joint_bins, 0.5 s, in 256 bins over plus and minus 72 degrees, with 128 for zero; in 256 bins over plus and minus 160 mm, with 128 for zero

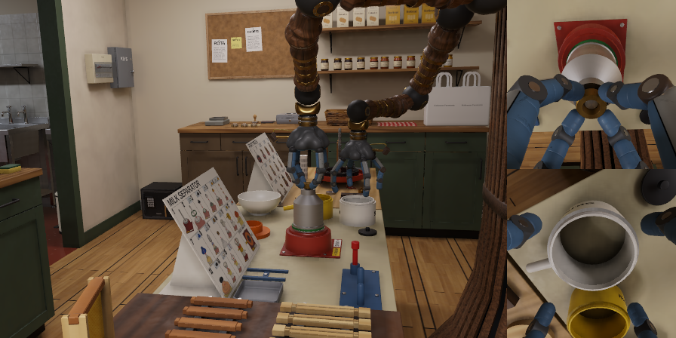R joints 80 50 -127 127 38 -91 39, 400 -209 914, 0 0 -100, 93 35 0, 147, tips 0 -83 179, 83 0 179, 0 84 179, -83 0 179. L joints 30 91 -126 113 75 -57 -141, 551 104 998, 0 0 -100, 68 -73 0, 30, tips 0 25 178, 25 0 178, 1 -25 178, -25 0 178. Torso joints 554. Base. Camera 382 1612 1337, 22 -96 -19, -98 -22 -3

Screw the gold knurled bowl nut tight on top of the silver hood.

128 128 128 128 128 128 128 193 128 128 128 128 128 128 128 128 128 128 128 128 132 122 134 128 124 119 196 48 128 132 128 131 128 128 128 125 128 125 128 128 128 128 128 128
